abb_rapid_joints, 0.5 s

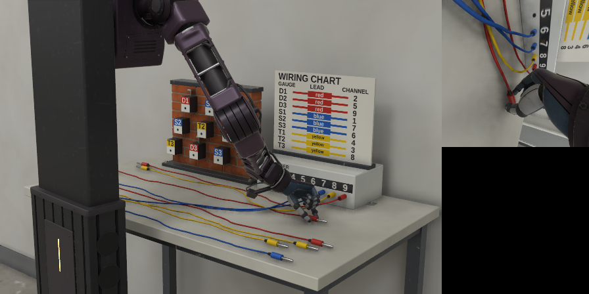R joints 3 38 -45 82 -30 -55 50, 397 -333 12, 7 -64 -76, 99 10 0, 11, tips 13 23 104, 13 56 105, 5 36 62, -8 34 55, -18 33 50. Torso joints 874. Base. Camera -913 -1335 561, 68 70 -22, 72 -70 0
MoveAbsJ [2.9,38.5,-45.2,81.7,-29.9,-54.8,49.9], vmax, fine, tool0;
g_MoveTo 10.8;
Set_thumb [12.6,22.9,104.4];
Set_index [12.6,56.0,105.3];
Set_middle [5.5,36.5,62.0];
Set_ring [-8.0,34.0,55.0];
Set_little [-18.2,33.3,49.7];
Set_torso [873.8];
Set_base [0.0,0.0,0.0];

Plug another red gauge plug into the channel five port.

MoveAbsJ [2.9,38.5,-45.2,81.8,-29.9,-54.8,49.8], vmax, fine, tool0;
g_MoveTo 0.0;
Set_thumb [12.7,29.9,104.4];
Set_index [13.7,46.7,105.5];
Set_middle [5.5,35.8,62.2];
Set_little [-17.3,32.7,50.5];
Set_base [0.1,0.0,0.0];
